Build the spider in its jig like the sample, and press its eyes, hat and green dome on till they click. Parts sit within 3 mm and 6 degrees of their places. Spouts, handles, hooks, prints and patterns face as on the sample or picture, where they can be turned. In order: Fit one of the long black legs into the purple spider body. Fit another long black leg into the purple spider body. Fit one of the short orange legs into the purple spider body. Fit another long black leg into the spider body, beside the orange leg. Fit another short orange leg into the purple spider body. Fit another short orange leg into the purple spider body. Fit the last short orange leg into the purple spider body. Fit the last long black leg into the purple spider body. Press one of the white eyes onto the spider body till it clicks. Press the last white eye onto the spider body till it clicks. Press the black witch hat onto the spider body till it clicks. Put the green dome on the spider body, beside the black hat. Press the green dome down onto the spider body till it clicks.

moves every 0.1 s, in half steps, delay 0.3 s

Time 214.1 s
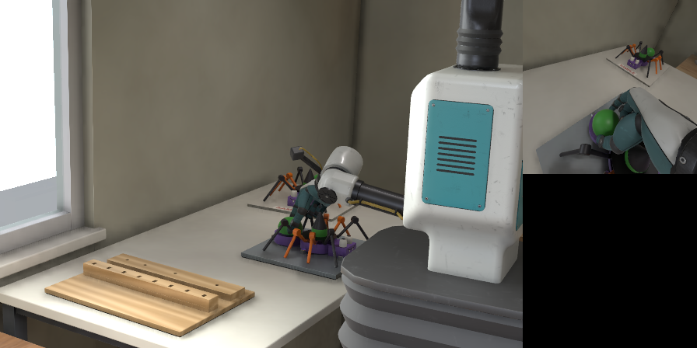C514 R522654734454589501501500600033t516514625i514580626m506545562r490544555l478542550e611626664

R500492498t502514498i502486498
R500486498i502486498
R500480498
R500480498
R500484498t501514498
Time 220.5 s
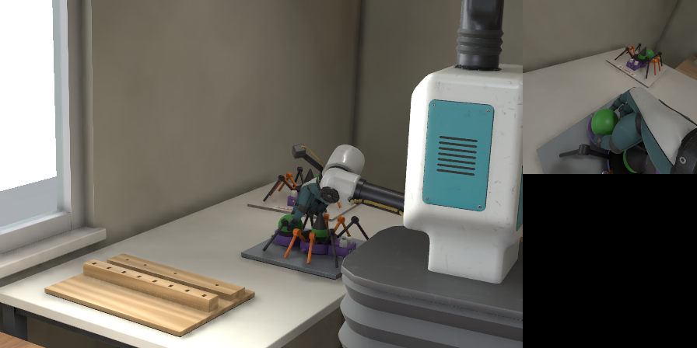C514 R523653734454589501500499600033t521514624i514580626m506545562r490544555l478542551e612625664

R500500498t502545485i506459487
R499504496t504554477i509450479l500499501
R500508498t504554476i507449477m501500500r499500499
R498510498t505553476m500500499l500500499
R496512499t504549478
R496514499t501547479m500500499l500501499
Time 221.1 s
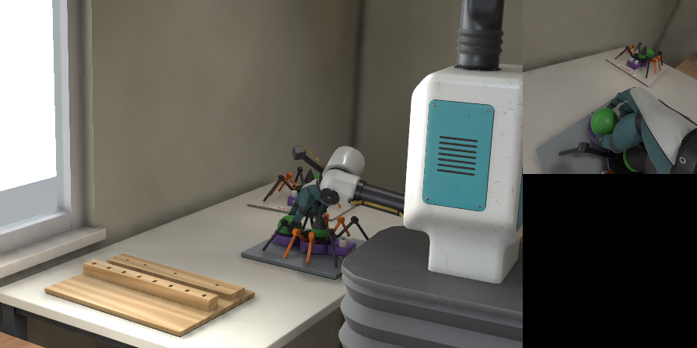C514 R523654734454589501500499600030t520517624i518581626m506545564r490543557l478541552e612626664

R494518499
R494520499
R494524499
Rt498545480
Rt497546479i510444478
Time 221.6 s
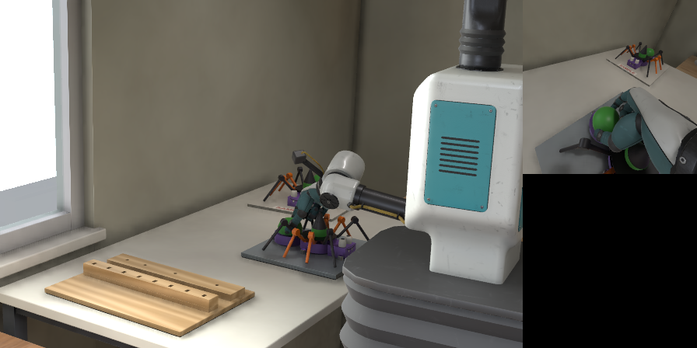C514 R523655733453588502500498600028t525521624i513583623m507545563r490543556l478542551e611627662

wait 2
R494524499500500498500
R494524499504500498500
R494526499504500498500
R494526499504500498500
R492528501504500498500
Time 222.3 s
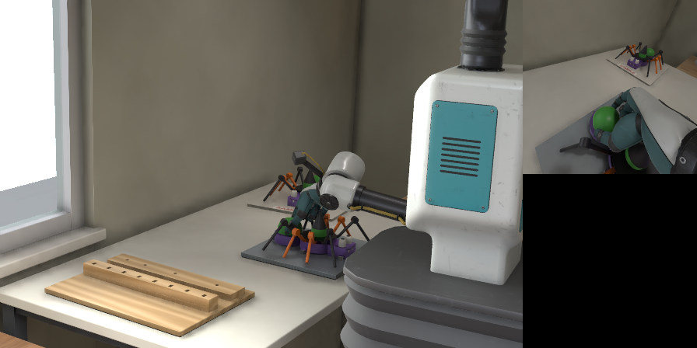C514 R522655733453588503500497600028t525521624i513584623m507545563r489543556l478542551e610627662

R492528501
hold
hold
R492526501497502494500
R492526501495502491500
